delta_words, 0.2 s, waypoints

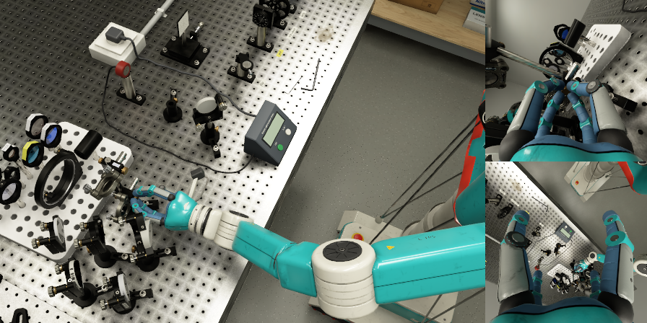R 271 458 647, 0 100 0, -43 0 -90, 126, tips 0 -73 123, 72 0 123, 0 72 123, -72 0 123. L -182 869 393, -94 5 35, 34 31 89, 9, tips 0 11 121, 12 0 123, 0 -12 122, -12 0 123. Camera 963, 4 87 49, 100 -4 0

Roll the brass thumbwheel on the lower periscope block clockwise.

R right 0 L left 1 tipaway 0 close 9t500489493i484499491m500517490r517499490
